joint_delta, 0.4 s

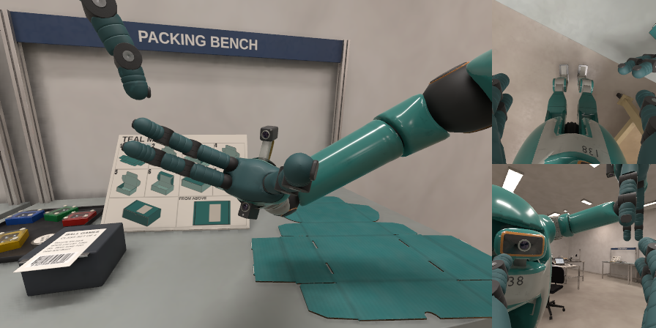R joints 69 62 -91 95 23 88 136, 327 -105 276, -44 77 46, 89 45 8, 126, tips 0 -75 146, 12 74 147, -12 74 147. L joints 104 37 -56 100 -75 107 -1, 371 8 332, 0 0 -100, 0 -100 0, 126, tips 0 75 145, 12 -74 147, -12 -74 147. Torso joints 485. Base. Head -33 11. Camera 186 -51 296, 82 -54 -20, -55 -84 0

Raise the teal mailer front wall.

R580489465487249561521500t500500500i500500500m500500500
